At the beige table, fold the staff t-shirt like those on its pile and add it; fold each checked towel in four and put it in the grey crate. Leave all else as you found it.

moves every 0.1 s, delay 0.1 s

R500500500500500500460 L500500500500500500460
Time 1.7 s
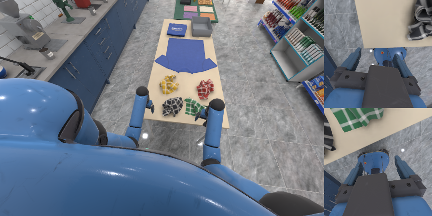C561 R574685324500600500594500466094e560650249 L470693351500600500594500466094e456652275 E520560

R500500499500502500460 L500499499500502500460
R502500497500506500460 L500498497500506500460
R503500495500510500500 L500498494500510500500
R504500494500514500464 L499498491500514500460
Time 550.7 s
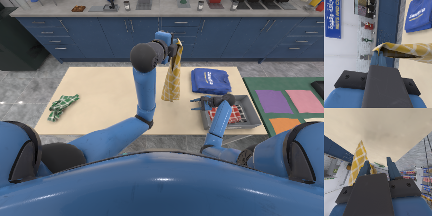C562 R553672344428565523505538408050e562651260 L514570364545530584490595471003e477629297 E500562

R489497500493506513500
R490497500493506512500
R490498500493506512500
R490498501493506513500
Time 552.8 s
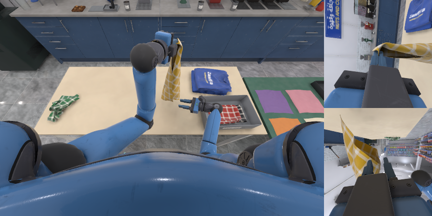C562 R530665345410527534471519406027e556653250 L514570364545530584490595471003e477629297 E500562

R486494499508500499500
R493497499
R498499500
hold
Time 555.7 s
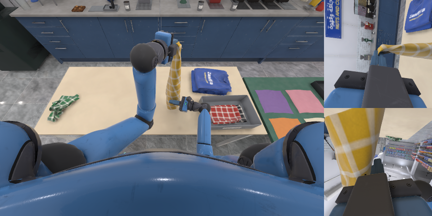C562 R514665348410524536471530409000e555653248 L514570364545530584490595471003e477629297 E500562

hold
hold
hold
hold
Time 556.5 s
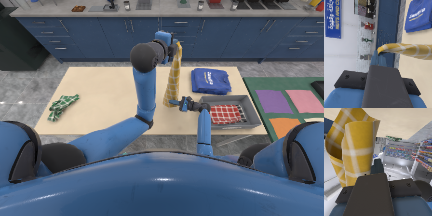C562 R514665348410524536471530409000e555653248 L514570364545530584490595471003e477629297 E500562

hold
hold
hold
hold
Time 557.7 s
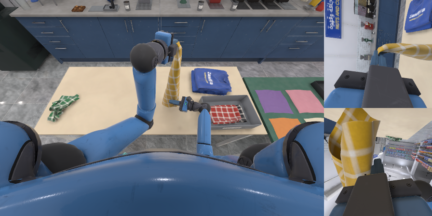C562 R514665348410524536471530409000e555653248 L514570364545530584490595471003e477629297 E500562

R506500498497499501540
R513500496494499501500
R520500495490499502500
R525500493488498503500
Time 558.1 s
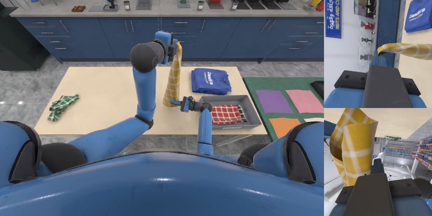C562 R517665347410525534472526408000e555653249 L514570364545530584490595471003e477629297 E500562

R528500493487498503500
R527500494487498502500
R526502500490494501500
R524504507494490500500
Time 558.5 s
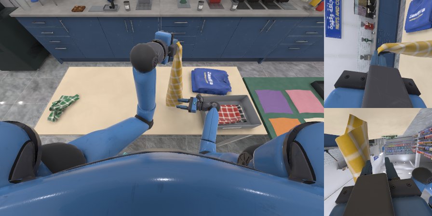C562 R528665345408527527474506404040e557652253 L514570364545530584490595471003e477629297 E500562

R523506513497488500500
R523507517499487499500
R523507518500486498500
R522506517500486498500
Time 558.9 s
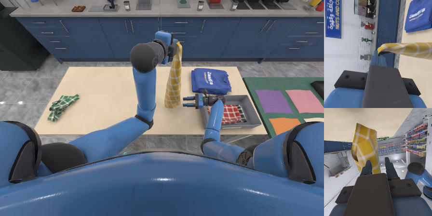C562 R539668350404528509491501400040e565648270 L514570364545530584490595471003e477629297 E500562

R517504513500489499500
R512503510500493499500
R506502505500497499500
hold
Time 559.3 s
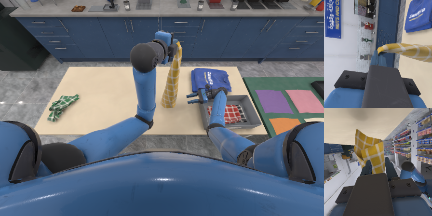C563 R547670356405529493508501400040e572640287 L514570364545530584490595471003e477629297 E500562

hold
hold
hold
hold
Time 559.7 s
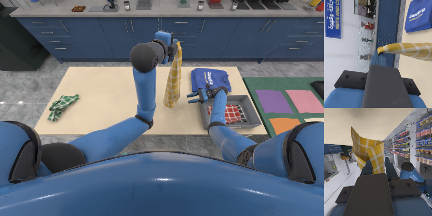C562 R547670356405529492508501400040e573639288 L514570364545530584490595471003e477629297 E500562

hold
R500500500
hold
hold
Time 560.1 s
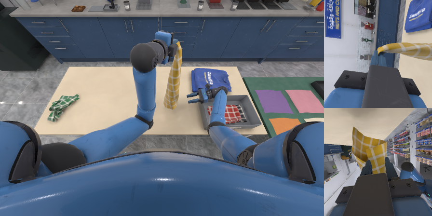C562 R547670356405529492508501400040e573639288 L514570364545530584490595471003e477629297 E500562

hold
hold
hold
hold
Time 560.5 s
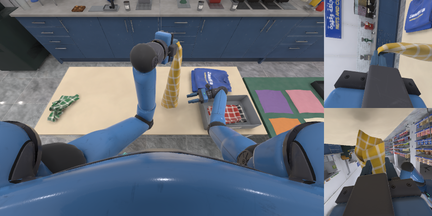C562 R547670356405530492508501400040e573639288 L514570364545530584490595471003e477629297 E500562

hold
hold
hold
hold
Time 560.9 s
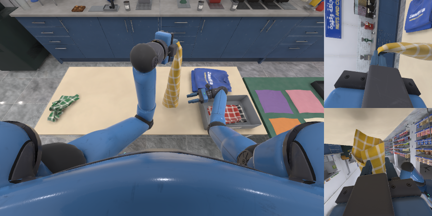C562 R547670356405530492508501400040e573639288 L514570364545530584490595471003e477629297 E500562

hold
hold
hold
hold
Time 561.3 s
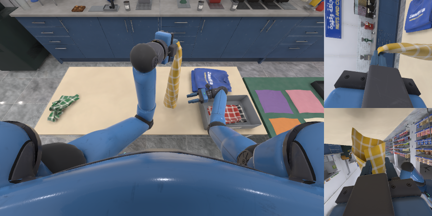C562 R547670356405530492508501400040e573639288 L514570364545530584490595471003e477629297 E500562

hold
hold
hold
hold
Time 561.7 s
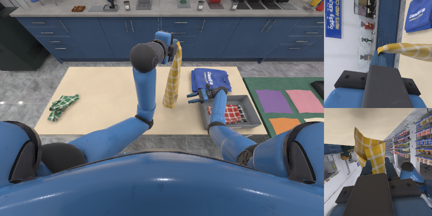C562 R547670356405530492508501400040e573639288 L514570364545530584490595471003e477629297 E500562

hold
hold
hold
hold
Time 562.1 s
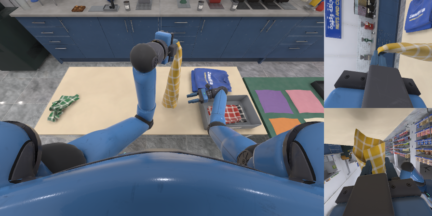C562 R547670356405530492508501400040e573639288 L514570364545530584490595471003e477629297 E500562

hold
hold
hold
hold
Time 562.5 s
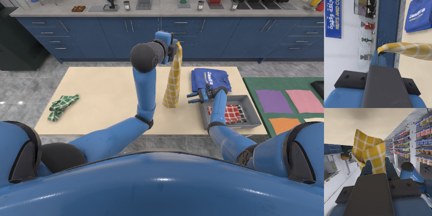C562 R547670356405530492508501400040e573639288 L514570364545530584490595471003e477629297 E500562

hold
hold
hold
hold
